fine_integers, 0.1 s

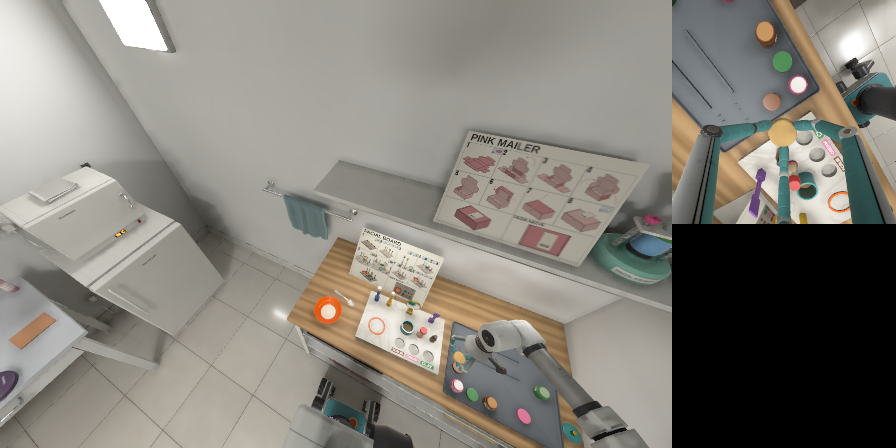R 418 -363 140, 0 1 -100, -36 93 1, 37, tips 0 -27 199, 20 11 199, -21 12 199. Base. Camera 53 17 1166, 62 25 -74, 36 -93 -1
41825,-36299,13982,5671,-30869,-95,3709,0,-2679,19922,2043,1148,19947,-2124,1243,19905,0,0,0

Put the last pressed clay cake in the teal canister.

44728,-29119,14015,8495,-30291,-206,2218,0,-1935,19774,966,556,19634,-1134,677,19608,5,10,3
